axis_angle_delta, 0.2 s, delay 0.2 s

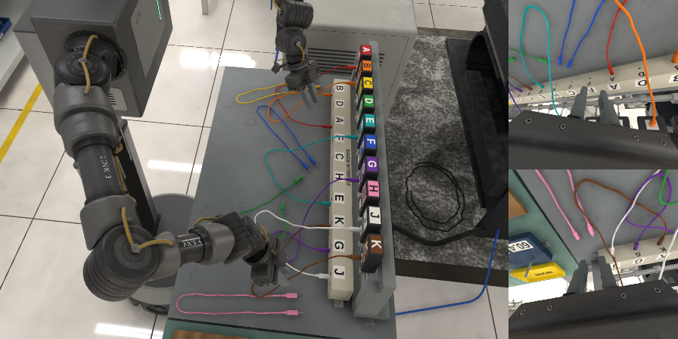R 507 -435 137, 50 0 -87, 0 100 0, 22. L 556 151 160, 41 -28 -87, 56 83 0, 22. Base. Camera 473 -879 1178, -6 59 -81, 99 11 1

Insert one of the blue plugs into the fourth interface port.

right position: 0.0 0.0 0.0
left position: -1.8 -4.4 -1.6; rotation: -0.02 -0.02 -1.00 16.3
base: 0.0 0.0 0.0
